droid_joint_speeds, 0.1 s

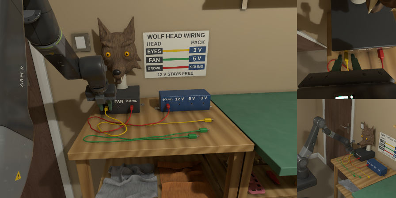R joints -2 38 87 -3 24 5, 670 -47 45, 51 0 -86, -1 -100 0, 28. Torso joints 372. Camera -75 -206 347, 94 -3 -34, -4 -100 -3

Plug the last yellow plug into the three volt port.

[0.00, -0.06, 0.03, 0.00, 0.03, 0.00, 0.75, 0.001]
